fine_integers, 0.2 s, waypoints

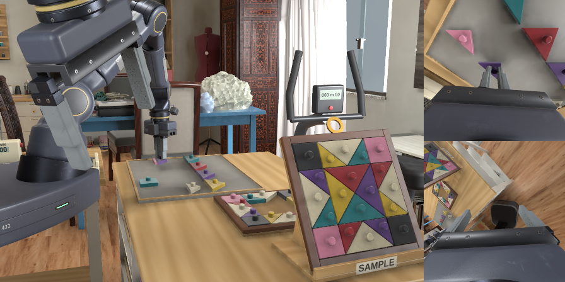R 603 -235 1125, 0 39 -92, 4 -92 -39, 110. L 31 636 857, 0 0 -100, 99 -11 0, 14. Base. Camera 919 -591 1197, -48 86 -19, 87 49 -1
60253,-23546,112509,-27429,-563,-90,11000,3123,63611,85750,-23386,-20972,28,1404,0,0,0

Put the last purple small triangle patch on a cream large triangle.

60246,-23594,112500,-27413,-561,-87,11000,4614,63142,87578,-23657,-20664,47,1204,8,-6,-5
